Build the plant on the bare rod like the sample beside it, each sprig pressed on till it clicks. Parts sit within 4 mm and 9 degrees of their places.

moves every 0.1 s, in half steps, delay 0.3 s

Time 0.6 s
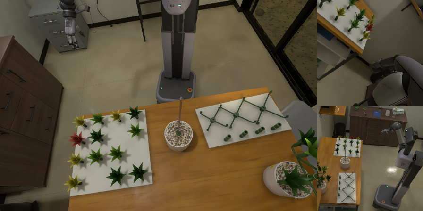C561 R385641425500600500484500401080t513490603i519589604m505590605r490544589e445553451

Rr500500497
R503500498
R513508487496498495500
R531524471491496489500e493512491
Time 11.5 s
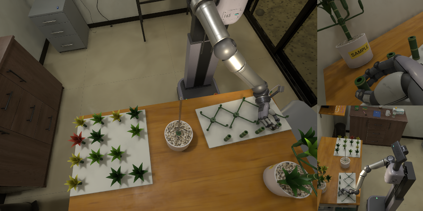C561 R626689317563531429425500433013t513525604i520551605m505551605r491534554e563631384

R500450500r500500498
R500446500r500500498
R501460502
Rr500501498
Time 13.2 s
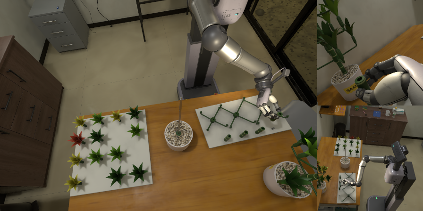C561 R607656318553531421417500444012t513526604i519551605m505550605r491536547e540603375

R413404510498520501500
R408408506500520503500
R403414503498520504500
R399418498498522504500
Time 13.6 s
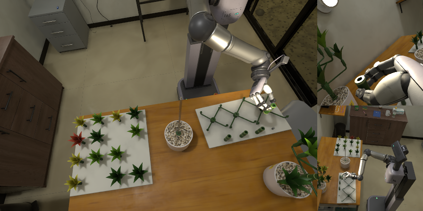C561 R592638319544531416411499454012t513526604i519551605m505550605r491536547e528592377

R399422495498522501500
R398422494500520500500e425474544
R398422494500520500500e425478547
R398420494500520500500e429482548
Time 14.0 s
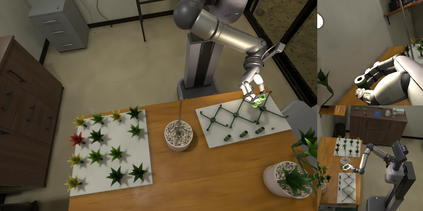C561 R574623319533531411406497465012t513526604i519551605m505550605r491536547e514584383

R400418492498520501500
R400420492498520501500
R399420491498520501500
R399422491500520500500
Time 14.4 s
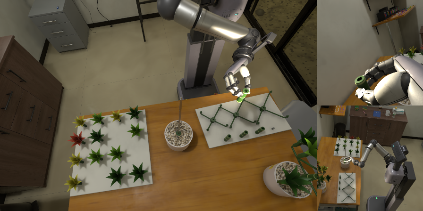C561 R555610317522531408403497476012t513526604i519551605m505550605r491536547e502580391

R399422491500520500500
R400422492500520500500
R400422489498520501500
R405428489498520501500
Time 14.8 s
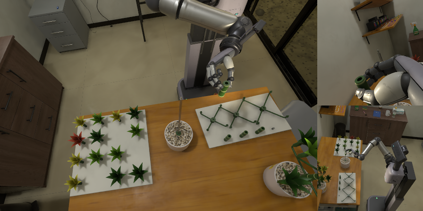C561 R536596315510531406401497488012t513526604i519551605m505550605r491536547e493578399

R415434488498518501500
R431450490500514500500
R451464490500510500500
R474480493
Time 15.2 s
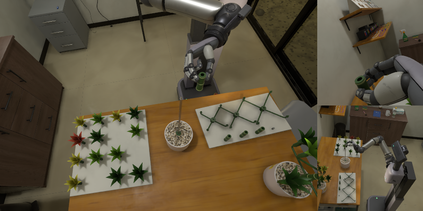C561 R518583313499531405400497500012t513526604i519551605m505550605r491536547e488577405

R490490497
hold
hold
hold
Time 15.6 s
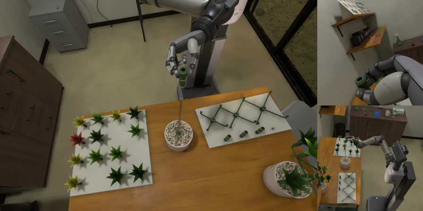C561 R510577311494531405400497506012t513526604i519551605m505550605r491536547e487577406

hold
hold
R504500502
hold
R504498502
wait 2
R503506495
R506516488
R506524485498500501500t500507498r500501499
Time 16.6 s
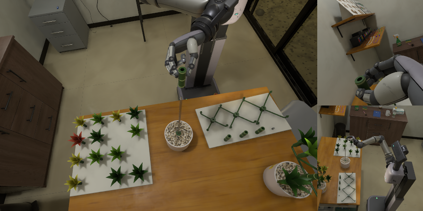C561 R510577312494531405400497506012t513526604i519551605m505550605r491536547e487577406

R506524485
R504524489
R504522492e501514492
R503518498
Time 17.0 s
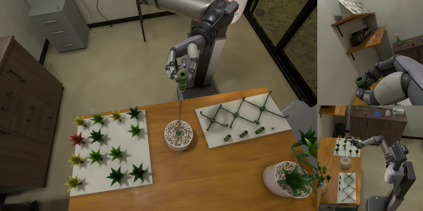C561 R510581309493531405400497506012t513526604i519551605m505550605r491536547e488577405

R503516500
R501512502
R502514503
R502516503
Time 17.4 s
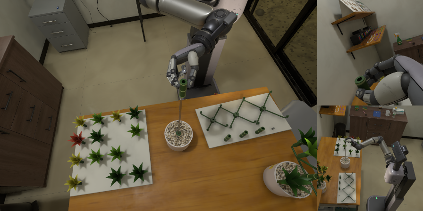C561 R510584308494530405400497506012t513526604i519551605m505550605r491537546e489579404

R502518503
R501518502
R503516500
R503512500
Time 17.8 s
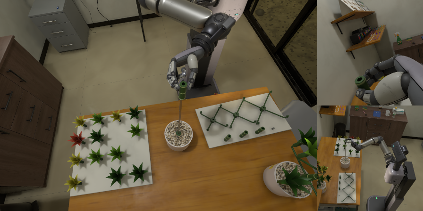C561 R510588308494530405400497506012t513526604i519551605m505550605r491537546e488580404

hold
hold
hold
Rt497507498m499495498
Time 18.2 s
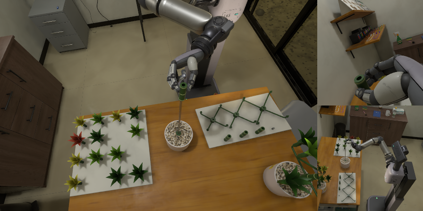C561 R511589308493530405400497506012t515526604i520551605m506550605r491537546e488581403

R502502499
R502490499
R502474499
R502460499
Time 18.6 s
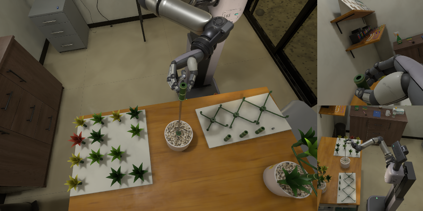C561 R510589308494530405400497506012t514526604i520551605m505550605r491537546e488581403

R504450502
R504452505
R503458510
R499468518
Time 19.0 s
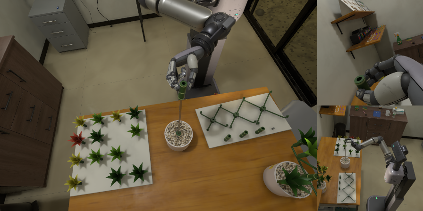C561 R510584308494530405400497506012t513525604i519550605m505550605r491537546e489579404

R497476525
R499484521500500500500
hold
hold
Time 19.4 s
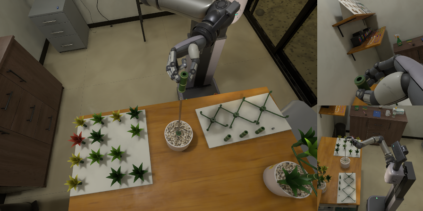C561 R510578310493530405400497506012t513525604i519550605m505550605r491537546e488577405

hold
hold
R501508494503500498500
R501516489505500496500
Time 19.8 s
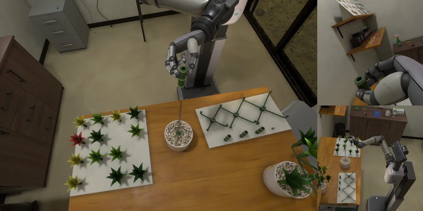C561 R510577312494531405400497506012t513525604i519550605m505550605r491537546e488577406

R503524485505500493500
R503526485505500493500
R504526489
R502524493
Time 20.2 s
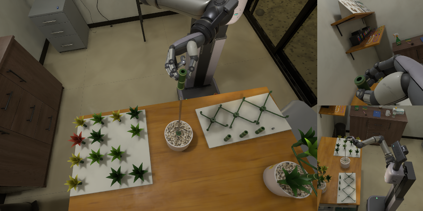C561 R510580310494533406400499506012t513525604i519550605m505550605r491537546e488577405

R503520498502500499500
R503516500
R501514502
R501514502
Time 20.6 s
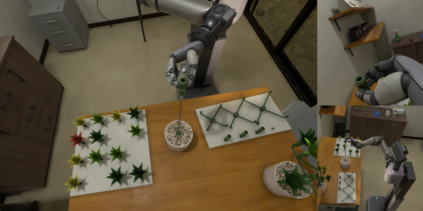C561 R510584308495534406400501506012t513525604i519550605m505550605r491537546e489578404

R501516502
R502516503
R504518502
R504516502
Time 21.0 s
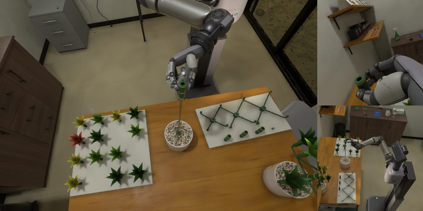C561 R510587308495535406400501506012t513525604i519550605m505550605r491537546e488579404

R503512500
hold
hold
R502498503
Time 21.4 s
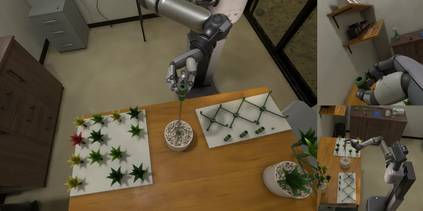C561 R510590308495535406400501506012t512525604i519550605m505550605r491537546e488580404

hold
R502500503
R501516502
R500536500
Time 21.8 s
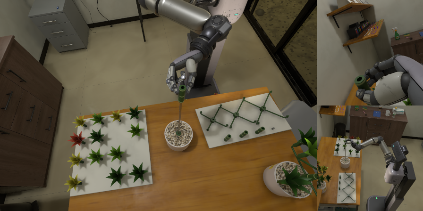C561 R510591308495535406400501506012t512525604i519550605m505550605r491537546e488580404

R500562500
R500584500t501507499
R501602502
R501610502e494542487
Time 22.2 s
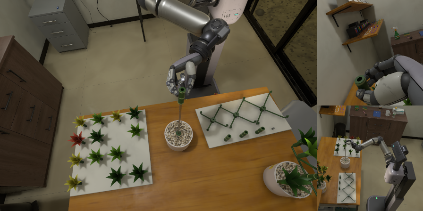C561 R510595308495535406400501506012t512525604i519550605m505550605r491537546e488581404

R502612503e499542483
R502616503e502536483
R502616503e508530481
R502616503e511532479
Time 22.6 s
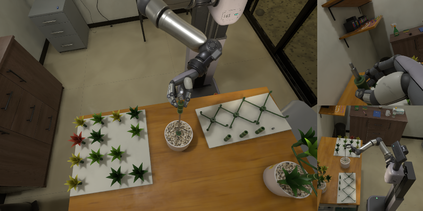C561 R510615308495535406400501506012t513525605i519550605m505550605r491537546e487588401

R501614502e514536476
R501614502t499508498
R501614502
R502612503
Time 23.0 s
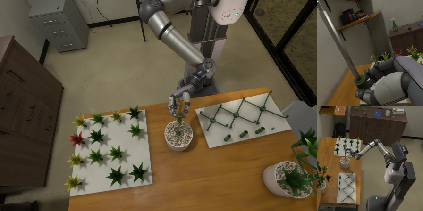C561 R510636308495535406400501506012t513525605i519550605m505550605r491537546e489594397

R501602504
R501588504
R501566504
R501546504
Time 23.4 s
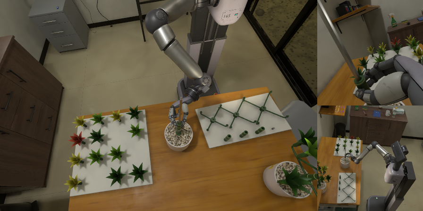C561 R510656308495535406400501506012t513525605i519550605m505550605r491537546e494601392

R502524503
hold
hold
hold
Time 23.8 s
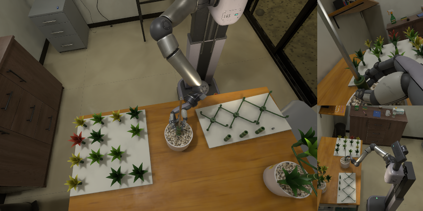C561 R510666308495535406400501506012t513525605i519550605m505550605r491537546e497606389

Rt499506499m500497499
Rt500502500i500499500m500499500
Rt500499500i500501500m500501500
Rt500498500i500502500m500502500
Rt500497500i500504500m500503500
R501498502t500496500i500505500m500504500
Ri500505500m500506500r500499504
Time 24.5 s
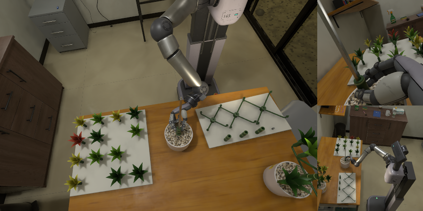C561 R510666308495535406400501506015t513523605i519552605m505551605r491537546e497606389

Ri500504500
R501498502t500500499r500499504
Rr500499504
R501496504t500498500i500503500m500503500r500499504
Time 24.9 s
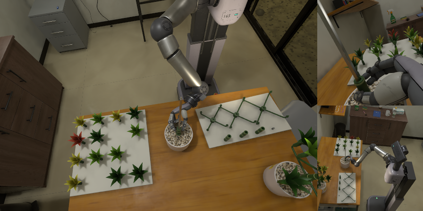C561 R510666308495535406400501506024t513520605i519557605m505557605r491536549e497606389

R502492516t499492500i500508500m500508500r500499504
R506486531500498500500
R519490544500490500500
R536496548503482500500
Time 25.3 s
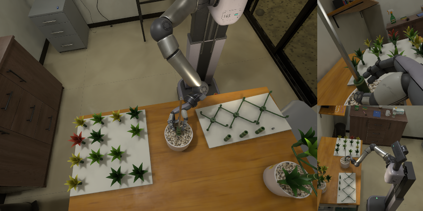C561 R510665309495535406400501506030t513518605i519561605m505561605r491534554e496605389

R552502550503472500500
R566508552506464501500e479502519
R576510555506458501500
R580514557507456502500
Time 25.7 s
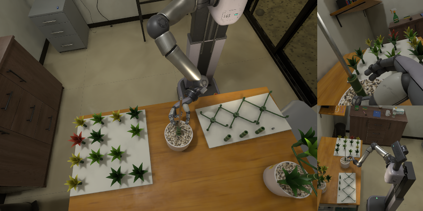C561 R515665316503536407400501497040t512513604i519566605m505566605r491534555e493604392

R582514555507454502500
R584514551508454504500
R583514547510454503500
R582516543511454504500
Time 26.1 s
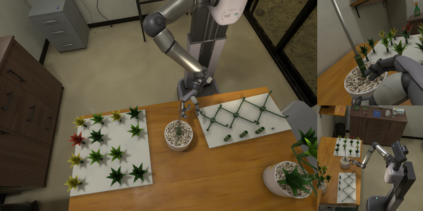C561 R529667326527540412404501471041t512512604i519566605m505566605r491534555e490604395

R582516533512454506500
R581516525512456509500
R581516515514456512500
R580516511514458514500
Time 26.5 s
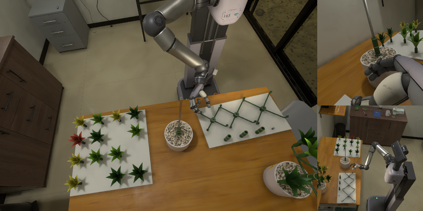C561 R544670334548546425416501446041t512512604i519566605m505566605r491534555e490603395

R581516505514458514500
R581516505512458516500
R578514505515460519500e536482474
R576514506514460522500e546476471
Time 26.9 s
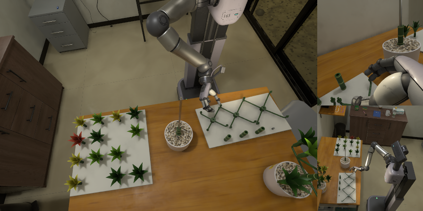C561 R556673337560554442430501428041t512512604i519566605m505566605r491534555e493601392

R578514505512460521500e551478470
R582514504509458518500
R585516504506458513500
R588516505503456510500
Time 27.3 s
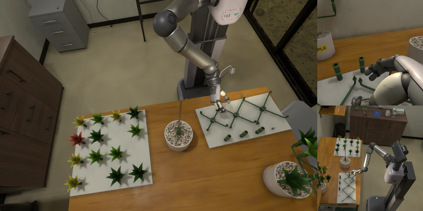C561 R570676338566566462450500413041t512512604i519566605m505566605r491534555e500598387

R591518505502454509500
R592518504502454509500
R593520505501454507500
R592520507501454507500
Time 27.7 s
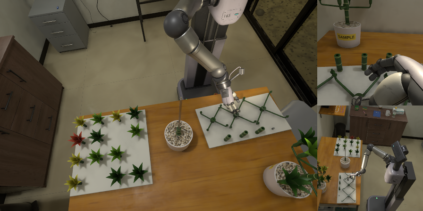C561 R587680339567573485478500403041t512512604i519566605m505566605r491534555e513596380

R589522506501456504500
R583520506501460504500
R568520505500470503500
R551514506500478503500
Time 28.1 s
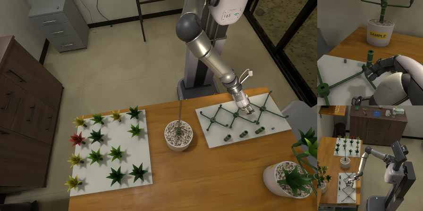C561 R603684341566575504506500400041t512512604i519566605m505566605r491534555e524598377

R529508505498488501500
hold
hold
hold
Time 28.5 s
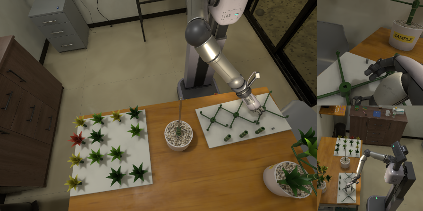C561 R613687342563577514521501402041t512512604i519566605m505566605r491534555e530602375

R500500500
hold
R508508501
R522520505
R535532508500502500500
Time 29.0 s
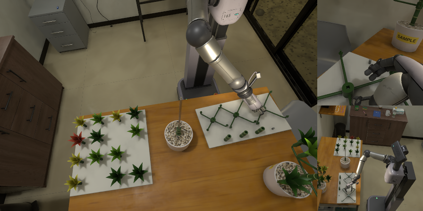C561 R613688342563577514521500402041t512512604i519566605m505566605r491534555e530602375

R539540510
R535538508
R529532508
R519520505
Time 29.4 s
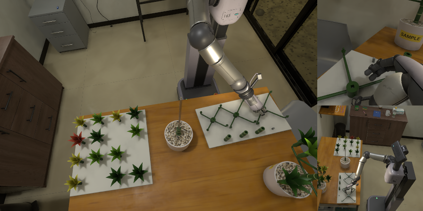C561 R618692342563576514521500402041t512512604i519566605m505566605r491534555e535607375

R511510504
hold
hold
Rt500506500i500495500m500495500
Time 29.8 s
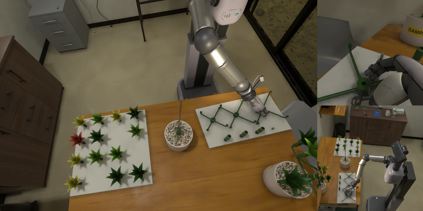C561 R621697343563576514521500402041t512512604i519566605m505566605r491534555e539611375

hold
Ri500495500m500495500
Rt500505500i500495500m500495500
Ri500495500m500495500
Rt500504500i500495500m500494500
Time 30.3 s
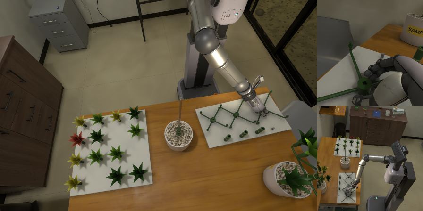C561 R621697343563576513521500402033t512517605i519562605m505563605r491534555e539611375

Rt500504500i500495500m500494500
Rt500504500i500495500m500494500
Rt500504500i500494500m500494500
Rt500502499i500498499m500498499
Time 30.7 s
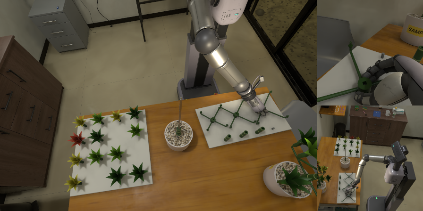C561 R621697343563576513521500402023t512521605i519556606m505558606r491534555e539611375

Rt501506498i500497499m500497498
Rt501511497i499495498m500495497r500500497
R501490502t501508498i499496499m500496498
R501472502
R501454502r500500498
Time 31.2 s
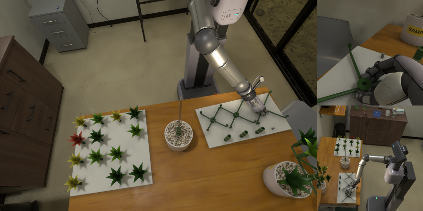C561 R621697343563576513521500402019t513523604i520554606m506555605r491534555e539611375

R501446502r500500498
R501454502
R500472500r500500498
hold
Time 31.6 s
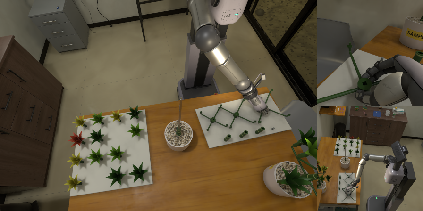C561 R622691343563576513521500402019t513523604i520554606m506555605r491534551e539605375

Rr500501498
R501498502
hold
Re487510500
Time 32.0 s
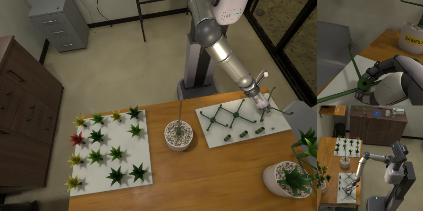C561 R621688343563576514521500402019t513523604i520554606m506555605r491535549e539602375

Rr500501499e474524500
Re458542502
Re455550505
Re455552507
R501498502e457554511
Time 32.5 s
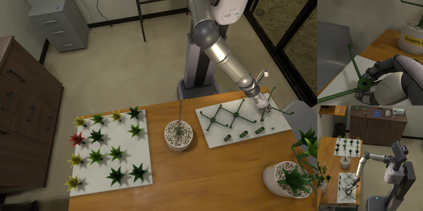C561 R622688343563577513520500402019t513523604i520554606m506555605r491536548e535605375

Re460560514
Re462562517
Re465562520
Re472564522
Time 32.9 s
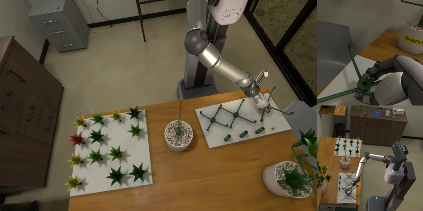C561 R622688343563576513520501402019t513523604i520554606m506555605r491536547e528615376

hold
Re490526510
hold
hold
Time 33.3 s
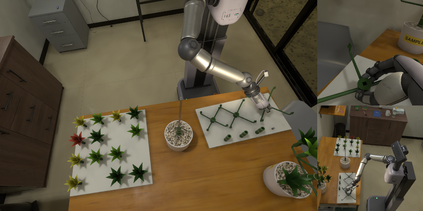C561 R622688343563576514520501402019t513523604i520554606m506555605r491536547e523625380

hold
R493480501500502500500
R482458499500504500500
R463430496500510500500
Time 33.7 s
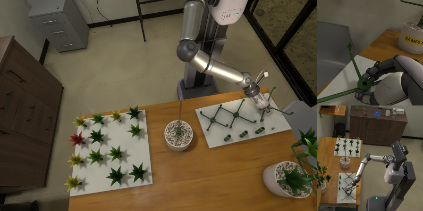C561 R621688343563576513520500402019t513523604i520554606m506555605r491536547e522626380

R450410491500512500500e445446505
R439396490500516500500e433436512
R433388486500516500500e432434518
R432386488500518500500
